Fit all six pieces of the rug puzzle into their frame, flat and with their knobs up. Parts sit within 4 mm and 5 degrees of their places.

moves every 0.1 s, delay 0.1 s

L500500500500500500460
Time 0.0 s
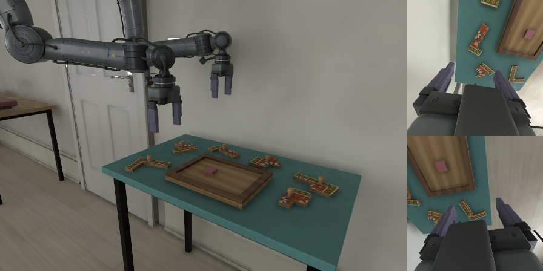C518 R473558447500600500441500419094e383495438 L522544518500600500441500419094e433499534

R497500496 L495503498500500500460
R493500490 L488507494500500500460
R484501478 L474515487500500500460
R476500466 L459524480500500500464
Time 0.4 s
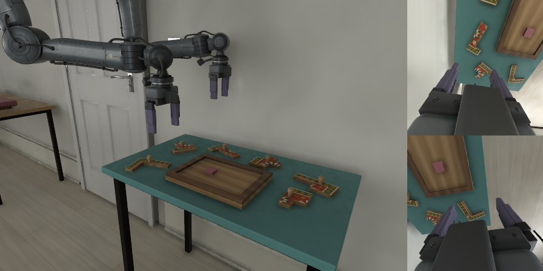C518 R470558444500600500441500419094e381496437 L519546517500600500441500419067e431499535

R470500459 L450530476
R469500458 L448531475
R476500466 L448530474
R484500477 L448531474
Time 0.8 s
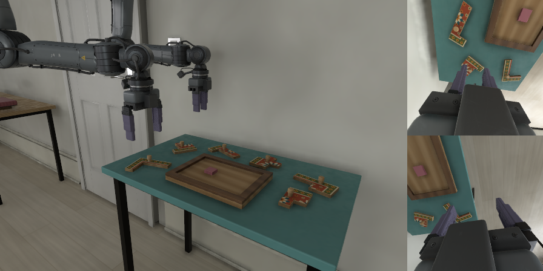C518 R458558427500600500441500419094e369498435 L497559506500600500441500419038e416498541

R492500488 L448531475
R497501495 L448530475
L448530474
L448531474
